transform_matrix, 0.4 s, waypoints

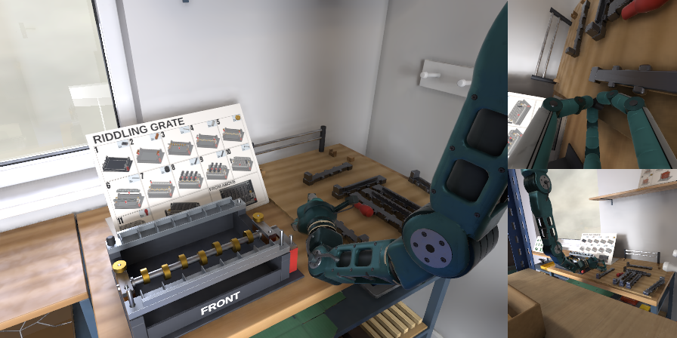R 502 53 36, 87 -15 -47, -47 9 -88, 9, tips 0 -8 148, 15 8 152, -13 7 151. Base. Camera -205 324 562, 87 -15 -46, -18 -98 -1
matrix: -0.176 -0.466 0.867 0.502 -0.984 0.087 -0.153 0.053 -0.004 -0.881 -0.474 0.036; gripper: 0.009; thumb: 0.000 -0.008 0.148; index: 0.015 0.008 0.152; middle: -0.013 0.007 0.151
base: 0.000 0.000 0.000

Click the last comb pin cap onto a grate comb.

matrix: -0.176 -0.466 0.867 0.502 -0.984 0.087 -0.154 0.053 -0.004 -0.881 -0.474 0.030; gripper: 0.000; thumb: 0.000 -0.011 0.149; index: 0.008 0.005 0.149; middle: -0.006 0.003 0.148
base: 0.000 0.000 -0.001
